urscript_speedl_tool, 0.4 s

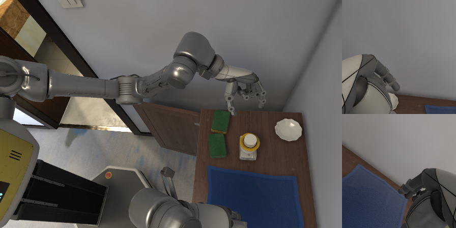R -10 644 34, 0 100 0, 99 0 -15, 104, tips 9 -10 133, 25 112 135, 7 113 135, -11 113 131. L 113 585 319, 16 82 -55, -97 2 -25, 40, tips 12 -12 134, 16 -89 136, 6 -47 80, -11 -43 71. Camera 1698, -17 86 48, 98 19 0

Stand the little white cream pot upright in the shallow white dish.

speedl(in_tool([0.000, 0.000, 0.090, 0.00, 0.00, 0.00]), a=5) # right
rq_move(0) # right
set_thumb([0.000, 0.000, 0.000]) # right
set_index([0.000, 0.000, 0.000]) # right
set_middle([0.000, 0.000, 0.000]) # right
set_ring([0.000, 0.000, 0.000]) # right
speedl(in_tool([-0.051, 0.003, 0.074, 0.00, 0.00, 0.00]), a=5) # left
rq_move(156) # left
set_thumb([0.000, 0.000, 0.000]) # left
set_index([0.000, 0.000, 0.000]) # left
set_middle([0.000, 0.000, 0.000]) # left
set_ring([0.000, 0.000, 0.000]) # left
